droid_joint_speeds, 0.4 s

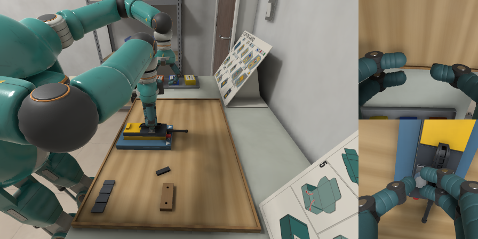R joints 97 36 -65 101 85 -96 -19, 440 -6 88, 0 0 -100, -24 97 0, 4, tips 0 -11 144, 12 10 146, -12 9 146. L joints 107 80 -86 112 -80 80 -126, 462 258 115, 0 0 -100, -100 0 0, 25, tips 0 21 129, 12 -20 131, -12 -20 130. Torso joints 437. Base. Camera 553 -517 430, -4 84 -54, 100 4 -2

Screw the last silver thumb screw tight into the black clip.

[-0.03, -0.02, 0.05, 0.01, -0.03, -0.04, 2.06, 1.00, 0.000, 0.000, 0.000, 0.000, 0.000, 0.000, 0.000, 0.000, 0.000, 0.00, 0.00, 0.00, 0.00, 0.00, 0.00, 0.00, 0.80, 0.000, 0.000, 0.000, 0.000, 0.000, 0.000, 0.000, 0.000, 0.000, 0.000, 0.000, 0.000, 0.000]
